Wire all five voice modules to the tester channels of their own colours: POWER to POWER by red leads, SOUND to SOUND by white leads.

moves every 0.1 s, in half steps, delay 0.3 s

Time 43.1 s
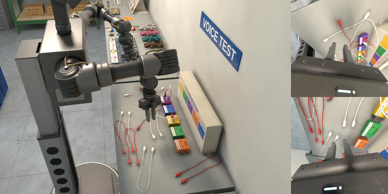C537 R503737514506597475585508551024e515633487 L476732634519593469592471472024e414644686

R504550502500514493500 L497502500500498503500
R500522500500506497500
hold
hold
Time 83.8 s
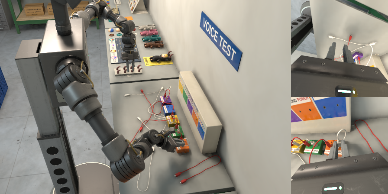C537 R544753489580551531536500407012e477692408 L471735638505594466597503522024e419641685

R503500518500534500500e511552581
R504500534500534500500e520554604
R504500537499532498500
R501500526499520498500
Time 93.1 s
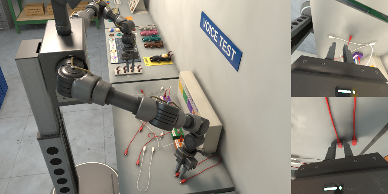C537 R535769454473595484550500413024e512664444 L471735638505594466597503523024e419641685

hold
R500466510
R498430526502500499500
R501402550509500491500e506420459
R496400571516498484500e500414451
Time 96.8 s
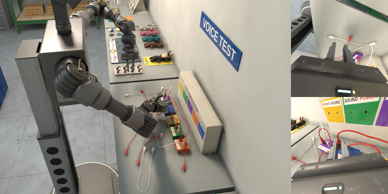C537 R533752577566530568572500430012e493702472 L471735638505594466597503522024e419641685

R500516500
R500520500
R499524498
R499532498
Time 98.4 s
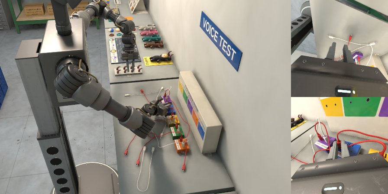C537 R533758577566530569572501430012e490705474 L471735638505594466597503523024e419641685

R499498498
hold
R486492488
R467480464
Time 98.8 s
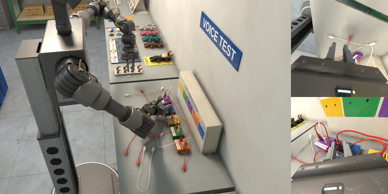C537 R533757577566530569572501430024e491705474 L471735638505594466597503523024e419641685

R454460439510506517500
R456436421525514549500e523474393
R464418411535524573500e526460374
R467418405539530583500e517454368
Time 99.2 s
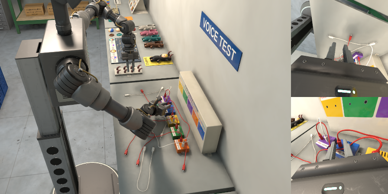C537 R530756574566531569572500430024e491705470 L471735639505594466597503522024e419641685

R468432400538534585500e506452373
R470444396538540588500e495450376
R471460390535544588500e477464381
R471476390532546587500e462478395
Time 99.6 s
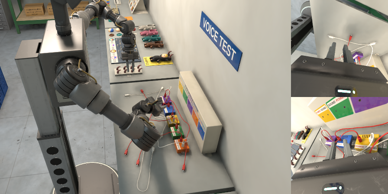C537 R522742557560544567553541426024e495698448 L471735638505594466597503522024e419641685

R472494388528550585500e461480407
R474506386524554586500e475460417
R473522389520556584500
R475534392517560583500
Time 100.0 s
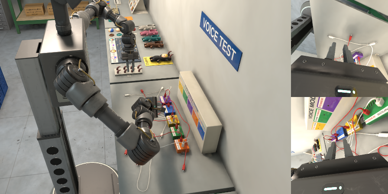C537 R516734537548559564497575433024e491692424 L471735638505594466597503522024e419641685

R475552395515562583500
R477564401511564581500
R479576412507564576500
R481584425504562571500
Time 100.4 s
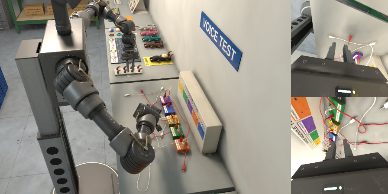C537 R511737515534573559435564458024e486683409 L471735638505594466597503523024e419641685

R487580443500554559500
R491568463497542544500
R494548482497526527500
R497526492499512513500
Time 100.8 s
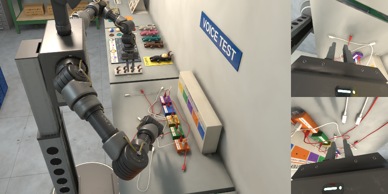C537 R507751498517583553402522498024e480680401 L471735638505594466597503522024e419641685

R499506498
hold
hold
R500518497
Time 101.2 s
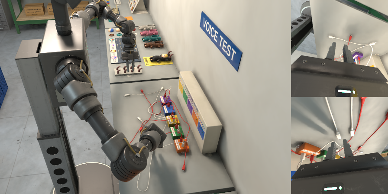C537 R505761493509586549402500518024e479683402 L471735638505594466597503523024e419641685

R498536494
R497542495
R498532497
R500518500
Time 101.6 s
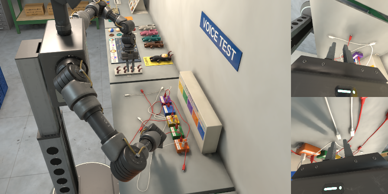C537 R505762493509586549402500519024e479683402 L471735638505594466597503523024e419641685

hold
R500500500
R500498500499500498476e504494499
hold
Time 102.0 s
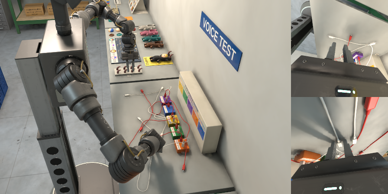C537 R505769492509586549402500518024e477686403 L471735638505594466597503522024e419641685

hold
hold
hold
hold
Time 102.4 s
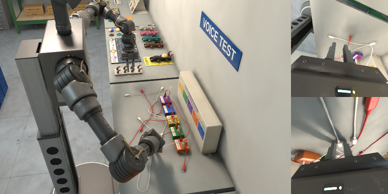C537 R505768492510587549402501518015e478686403 L471735638505594466597503523024e419641685

R503468510500498497500
R507436527499494491500
R515418556492474469500
R517422583486450446500
R522434604480438431500
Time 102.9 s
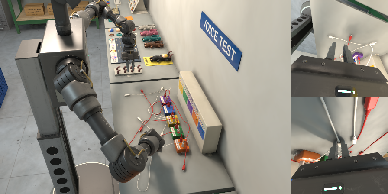C537 R505767492510586549402501518012e478685403 L471735638505594466597503523024e419641685

R524450610475436427500
R525464612472436426500e553526607
R526470614468438427500e551524613
R528478612462440429500e544522618
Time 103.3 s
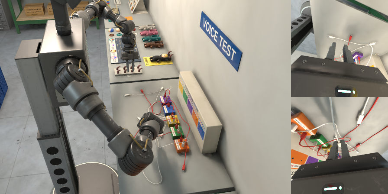C537 R509752507524585547406532490012e487685411 L471735638505594466597503523024e419641685

R529482614456442428500e543514619
R531488610455446429500e548486623
R532496607451448431500e560450636
R534502601444450432500e563422661
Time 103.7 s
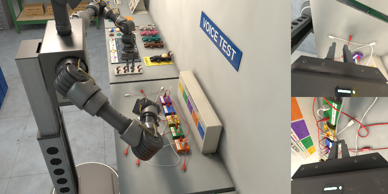C537 R514746529545578544445563445012e497689433 L471735638505594466597503523024e419641685

R538506591443452433500e541418672
R539512583441456437500e517434667
R534520569442462443500e490460649
R525528546454474456500e481482612
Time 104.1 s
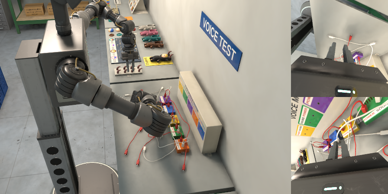C537 R520745550564566539500552414012e507682461 L471735638505594466597503523024e419641685

R516534526469484470500
R507526510484492484500
hold
hold
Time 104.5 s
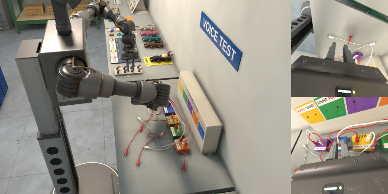C537 R527748564577553536534513407012e508672490 L471735639505594466597503523024e419641685

hold
hold
hold
R521502502
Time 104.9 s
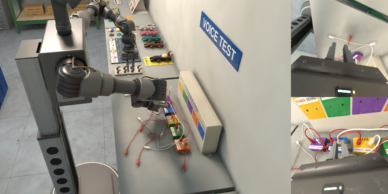C537 R528752566580548535540500408012e506672496 L471735638505594466597503522024e419641685

R540502504
R535502505
R515500504
hold
hold
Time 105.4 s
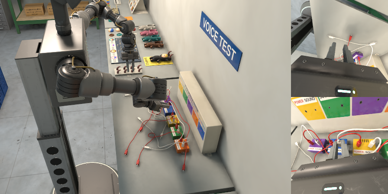C537 R532752566580548535540500408012e507671496 L471735638505594466597503523024e419641685

hold
R500504497
R500510497
R500514497
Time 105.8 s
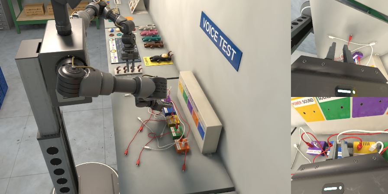C537 R534752567580549535540500408012e507670497 L471735638505594466597503522024e419641685

R500514500
R500516500
R500522500
R499526498
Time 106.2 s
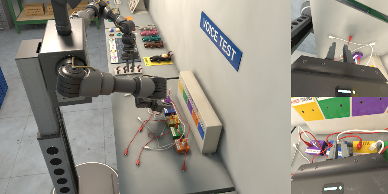C537 R534754567580549535540500408012e506671497 L471735638505594466597503523024e419641685

R499530498
R499536498
R500540500
R500536500
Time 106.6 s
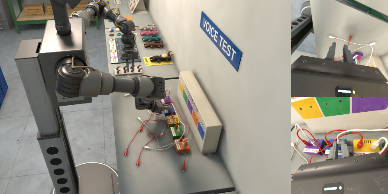C537 R534756567581547535540500408012e505672499 L471735638505594466597503523024e419641685

R499532498
R499516498
R499498498
R499494498
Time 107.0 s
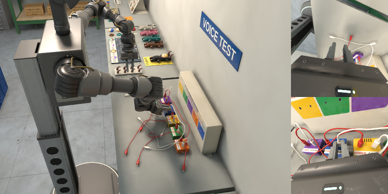C537 R534758567582545535539501408012e503674501 L470735638505594466597503522024e419641685

R499494498
hold
hold
hold
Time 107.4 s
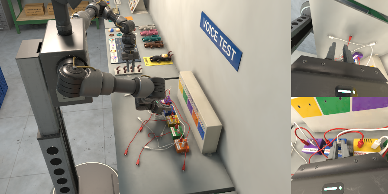C537 R534758567580548535540500408012e505673499 L472735639505594466597503523024e419641685

R498494497499500498512
hold
hold
hold
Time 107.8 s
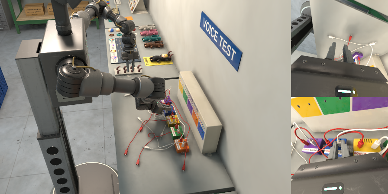C537 R534758567580549535540500408012e505673499 L471735639505594466597503523024e418641685

R486492490501500502500
R462478473506502505500
R442466443516508516500
R439462406529514531500
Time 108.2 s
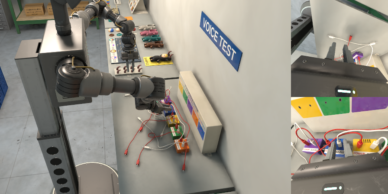C537 R534757566580549535540500408024e505672499 L471735638505594466597503522024e419641685

R443462381538522544500
R450466371541526552500
R455470370541530554500
R459472370539534556500
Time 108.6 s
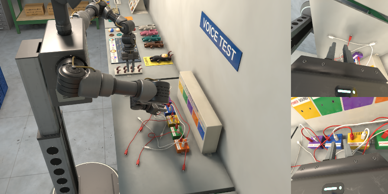C537 R524751557576553536535513407024e510670486 L471735639505594466597503522024e419641685

R461474366539538558500
R467474364536542561500e461470314
R473478362531548564500e463436347
R481482359524556569500e458422365
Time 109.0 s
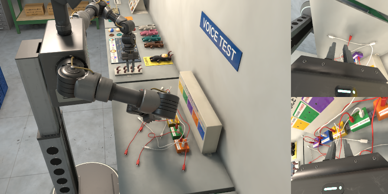C537 R515745532562568539506546411024e514665454 L471735638505594466597503522024e419641685

R495490361516564572500e455420385
R513500363506572571500e462420415
R535510370494580568500
R558522381481584563500
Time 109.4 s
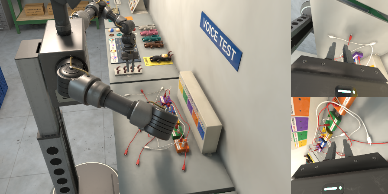C537 R509740505543581539458556429024e506655422 L471735638505594466597503522024e419641685

R580536399465586554500
R600548417452586544500e558506603
R605556438447578533500
R599560452449568521500
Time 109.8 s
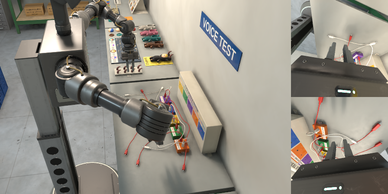C537 R515742480519596523410526464024e502642411 L471735638505594466597503523024e419641685

R585558467454554511500
R563556478465538505500
R541546488476524500500
R520526493487512499500
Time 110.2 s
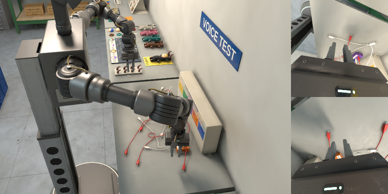C537 R534752466497599487401499512024e512646433 L471735639505594466597503523024e419641685

hold
R502502499
hold
hold
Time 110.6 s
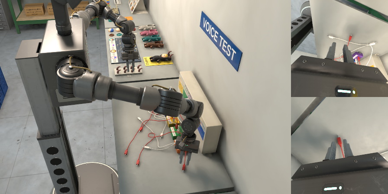C537 R543761463491595472405500530024e516655452 L471735638505594466597503523024e419641685

hold
R502518499500494500500
R500536497500490500500
R499542498
